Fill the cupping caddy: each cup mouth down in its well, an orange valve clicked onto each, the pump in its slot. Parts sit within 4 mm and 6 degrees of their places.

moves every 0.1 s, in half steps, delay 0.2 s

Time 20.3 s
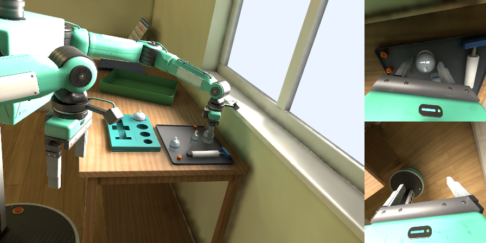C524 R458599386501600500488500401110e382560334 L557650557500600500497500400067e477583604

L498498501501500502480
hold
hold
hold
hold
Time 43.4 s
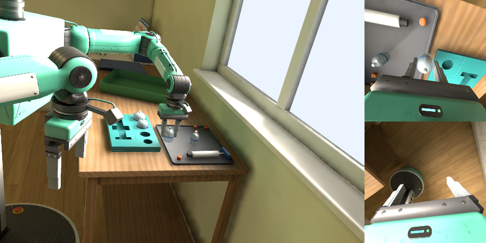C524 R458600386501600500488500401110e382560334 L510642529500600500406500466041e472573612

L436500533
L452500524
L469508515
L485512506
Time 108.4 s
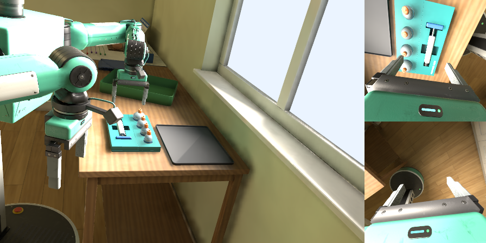C524 R458599386501600500488500401110e382559334 L468622545500600500404500471110e449568636

hold
hold
hold
hold
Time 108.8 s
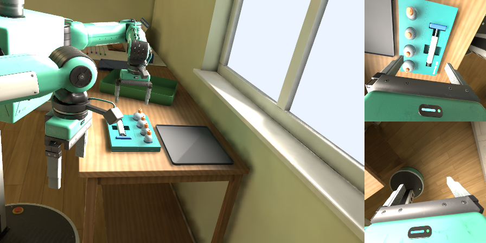C524 R458599386501600500488500401110e382559334 L470622546499600500404499471110e449568637

hold
hold
hold
hold
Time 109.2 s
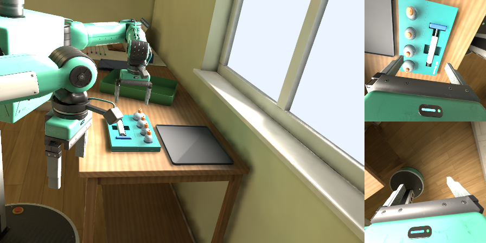C524 R458599386501600500488500401110e382559334 L470622546500600500404500471110e449568637

hold
hold
hold
hold
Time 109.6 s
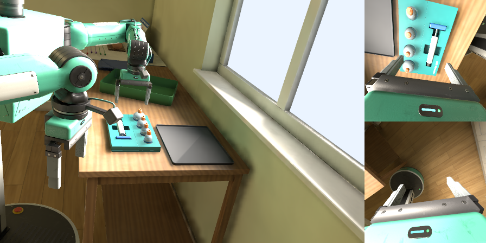C524 R458599386501600500488500401110e382559334 L470622546500600500404500471110e449568637

done
